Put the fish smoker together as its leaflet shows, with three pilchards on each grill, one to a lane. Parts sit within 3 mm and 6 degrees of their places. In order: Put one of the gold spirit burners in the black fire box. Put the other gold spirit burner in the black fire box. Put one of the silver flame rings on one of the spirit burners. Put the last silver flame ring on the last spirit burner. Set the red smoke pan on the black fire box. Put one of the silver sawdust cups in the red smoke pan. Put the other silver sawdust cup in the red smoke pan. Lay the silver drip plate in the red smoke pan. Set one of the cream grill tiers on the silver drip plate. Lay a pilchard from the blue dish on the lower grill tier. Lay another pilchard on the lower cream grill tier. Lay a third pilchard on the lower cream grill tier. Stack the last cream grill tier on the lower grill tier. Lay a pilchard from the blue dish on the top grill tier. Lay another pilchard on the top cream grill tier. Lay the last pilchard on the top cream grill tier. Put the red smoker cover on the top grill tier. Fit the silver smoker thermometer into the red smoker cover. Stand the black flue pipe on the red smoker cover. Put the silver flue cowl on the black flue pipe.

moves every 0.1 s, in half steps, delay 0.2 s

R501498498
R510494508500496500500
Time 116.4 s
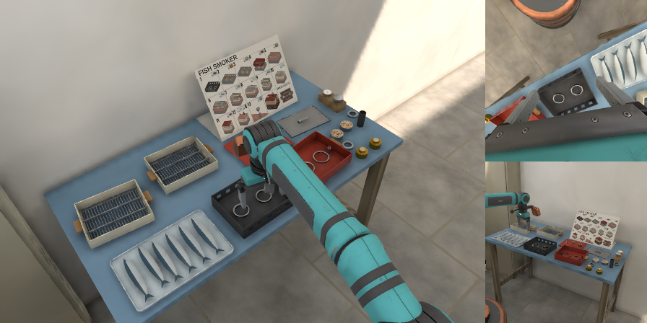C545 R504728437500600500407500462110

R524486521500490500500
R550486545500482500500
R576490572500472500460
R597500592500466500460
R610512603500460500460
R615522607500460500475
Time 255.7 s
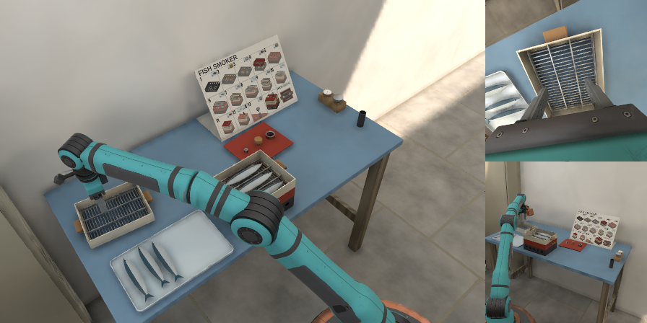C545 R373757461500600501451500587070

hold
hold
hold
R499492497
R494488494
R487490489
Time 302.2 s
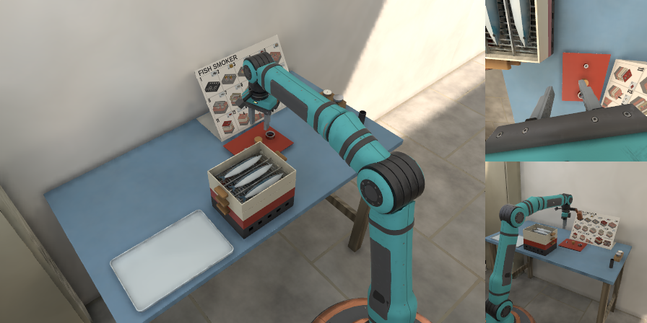C545 R504735526500600500417500555048

R499608593502480501500
R499612574502480501500
R498606552502482501500
R501592534502486501500
R501568520500490500500
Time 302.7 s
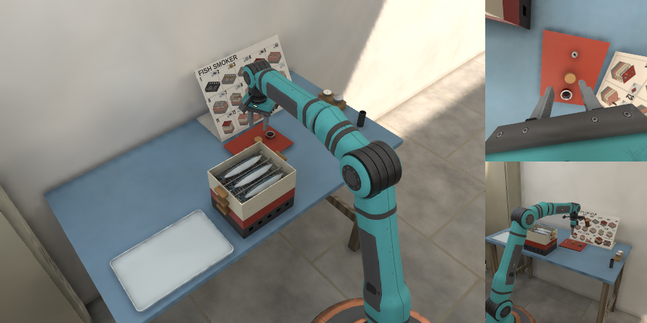C545 R504755545499600500410500543048

R501546509
R501524503
hold
hold
hold
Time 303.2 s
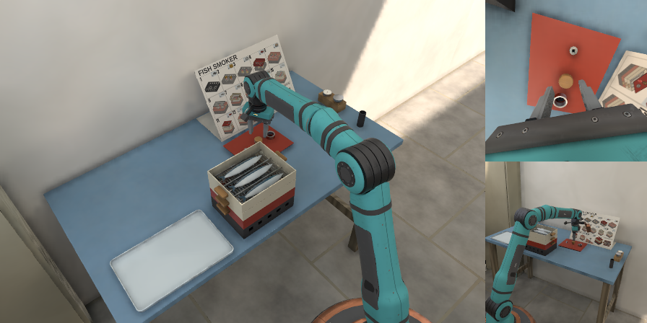C545 R504766548500600500408500538048

hold
R501508498503498499500
R503520499
R503536499
R503546499
R503544499
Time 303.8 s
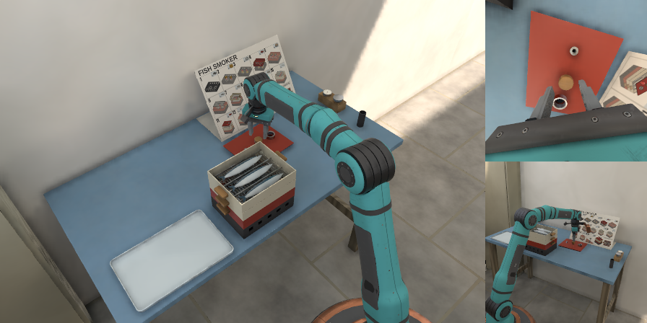C545 R504768548500600501407500538048

R500532500
R501518498
hold
hold
R503498499500500500460
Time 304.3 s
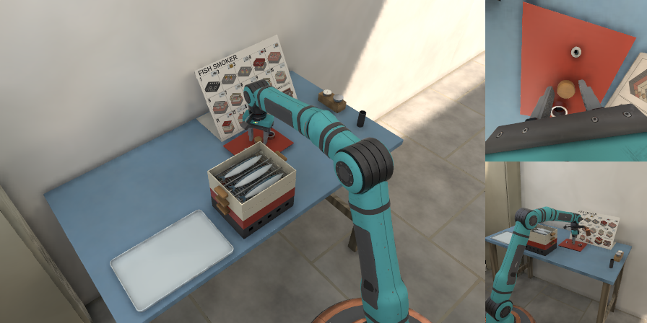C545 R504775548500600501407500537048

R503498499500500500460
R503498499500500500460
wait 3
R503478499
R503452499
R500412500
